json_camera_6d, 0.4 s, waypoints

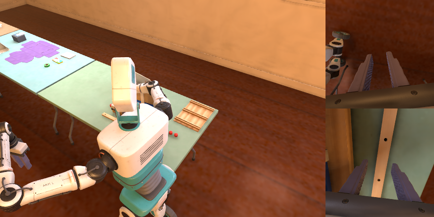R -334 70 1827, 0 75 66, -52 56 -64, 54. L -688 284 1137, 0 75 67, -97 -17 18, 32. Base. Camera 1334, 1 -75 -66
{"right": {"position": [-0.334, 0.070, 1.827], "rotation": [0.851, 0.352, -0.389, -0.525, 0.564, -0.637], "gripper": 0.054}, "left": {"position": [-0.688, 0.284, 1.137], "rotation": [-0.247, 0.644, -0.724, -0.969, -0.167, 0.182], "gripper": 0.032}, "base": [0.000, 0.000, 0.000]}

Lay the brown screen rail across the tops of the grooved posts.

{"right": {"position": [-0.338, 0.111, 1.856], "rotation": [0.851, 0.359, -0.384, -0.525, 0.566, -0.636], "gripper": 0.054}, "left": {"position": [-0.688, 0.284, 1.137], "rotation": [-0.247, 0.644, -0.724, -0.969, -0.167, 0.182], "gripper": 0.032}, "base": [0.000, 0.000, 0.000]}
